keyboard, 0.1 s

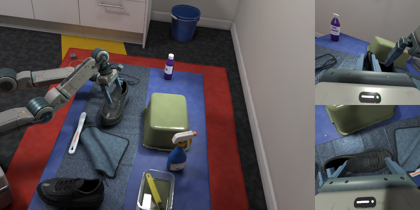R -108 1015 1171, 35 92 -20, -32 -9 -94, 110. L -88 1026 1293, 99 12 -9, -6 -26 -96, 21. Camera 1132, 7 67 74, 99 -10 0

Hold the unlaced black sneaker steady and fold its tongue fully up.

R> a3 r8 s8 l3 L> x3
